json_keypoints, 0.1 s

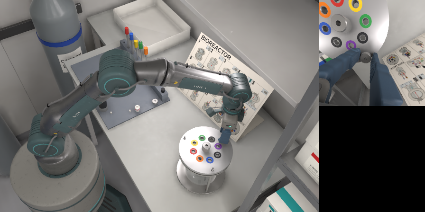R 425 -508 206, -1 0 -100, 93 36 -1, 31. Base. Camera -247 -668 1223, 50 34 -80, 56 -83 0
{"arm": {"points": [426.0, -507.7, 326.1, 401.4, -516.8, 206.2, 449.1, -498.5, 205.9]}, "base": [0.0, 0.0, 0.000]}

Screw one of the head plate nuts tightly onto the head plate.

{"arm": {"points": [420.2, -502.5, 326.5, 404.2, -522.0, 206.5, 436.3, -482.2, 206.6]}, "base": [0.0, -0.1, 0.000]}
